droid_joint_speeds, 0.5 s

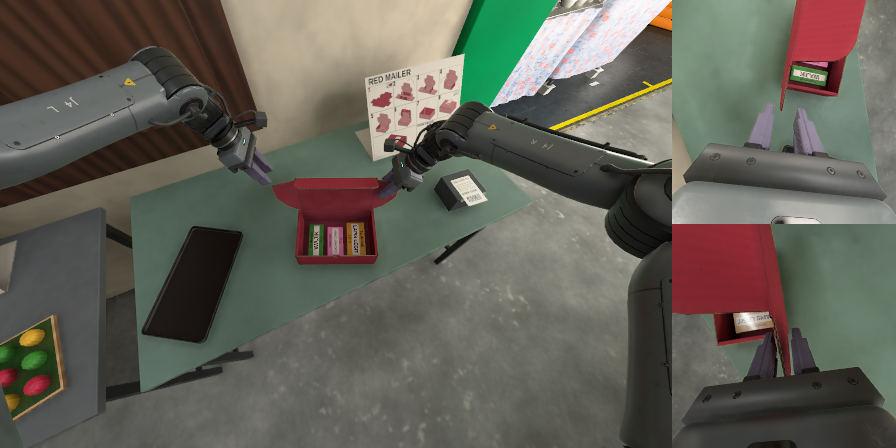R joints 104 26 -125 69 -41 41 -123, 628 -137 183, -1 49 -87, 100 1 0, 24. L joints 115 28 -126 72 -54 43 -127, 623 186 261, 1 -38 -93, -100 -1 0, 30. Torso joints 418. Base. Head 0 62. Camera 224 0 732, 47 0 -88, 0 -100 0

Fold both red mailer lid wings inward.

[0.07, -0.07, -0.10, -0.05, -0.26, -0.09, -0.15, 0.79, -0.26, -0.09, -0.04, -0.06, 0.14, -0.20, 0.02, 0.79, 0.000, 0.000, 0.000, 0.000, 0.00, 0.00]
